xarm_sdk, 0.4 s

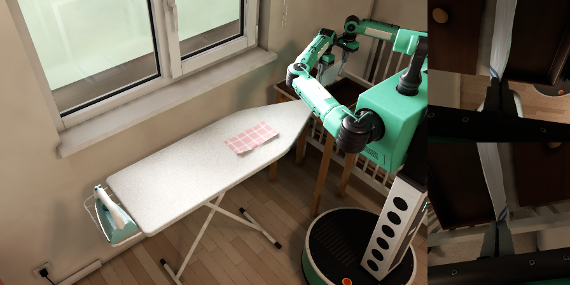R 612 -386 182, -1 0 -100, 100 1 -1, 3. L 607 -193 180, -1 1 -100, -100 0 1, 3. Base. Camera -525 1293 1356, 60 -42 -68, -59 -81 -3
right.set_servo_cartesian([611.9, -386.3, 182.1, -179.5, 0.3, 90.6])
right.set_gripper_position(20)
left.set_servo_cartesian([607.1, -193.0, 179.6, 179.4, 0.6, -90.1])
left.set_gripper_position(19)
base.move(0.0, 0.0, 0.0)

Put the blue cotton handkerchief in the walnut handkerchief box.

right.set_servo_cartesian([620.6, -383.5, 125.3, -179.8, 0.4, 90.6])
right.set_gripper_position(0)
left.set_servo_cartesian([616.0, -190.1, 122.8, 179.7, 0.4, -89.7])
left.set_gripper_position(1)
